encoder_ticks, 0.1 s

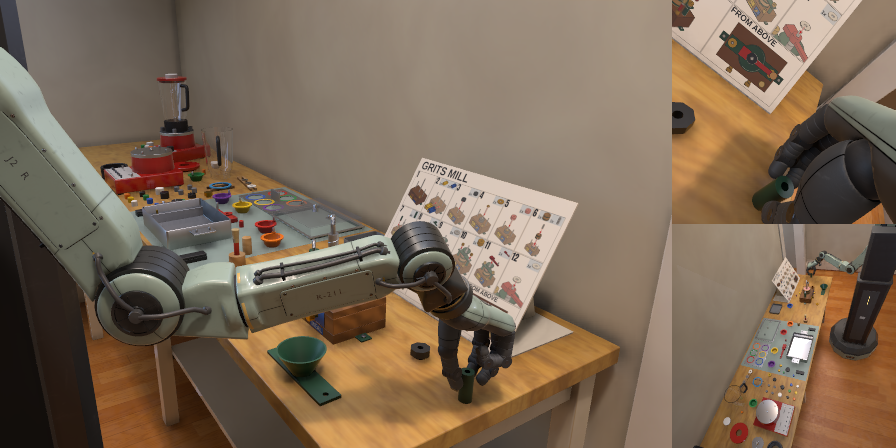R joints -64 24 78 16 -69 -27, 297 610 826, 0 0 -100, 0 100 0, 23, tips 19 34 148, 31 76 150, 8 77 149, -13 48 80. Torso joints 662. Base. Camera 815 49 1327, -80 50 -33, 53 85 0
1318,2321,2938,2233,1264,1737,23,19,34,148,31,76,150,8,77,149,-13,48,80,662,0,0,2048

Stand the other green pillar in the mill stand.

1318,2321,2939,2233,1264,1737,16,19,38,148,31,71,150,8,73,149,-13,48,80,662,0,0,2048
